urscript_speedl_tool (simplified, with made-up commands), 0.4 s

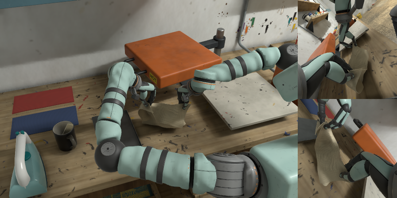R 129 704 867, 0 100 0, -46 0 89, 1, tips 14 28 105, 18 42 105, 3 42 106. L -8 672 841, 4 100 3, -79 5 -62, 1, tips 13 -30 103, 17 -43 104, 3 -44 105. Camera 832, -1 61 79, 100 1 0

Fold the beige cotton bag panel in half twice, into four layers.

right: speedl(in_tool([-0.044, -0.010, 0.033, 0.00, 0.00, 0.05]), a=5)
right: rq_move(255)
right: set_thumb([0.000, 0.000, 0.000])
right: set_index([0.000, 0.000, 0.000])
right: set_middle([0.000, 0.000, 0.000])
left: speedl(in_tool([0.129, 0.010, 0.105, -0.04, 0.02, 0.20]), a=5)
left: rq_move(255)
left: set_thumb([0.000, 0.000, 0.000])
left: set_index([0.000, 0.000, 0.000])
left: set_middle([0.000, 0.000, 0.000])
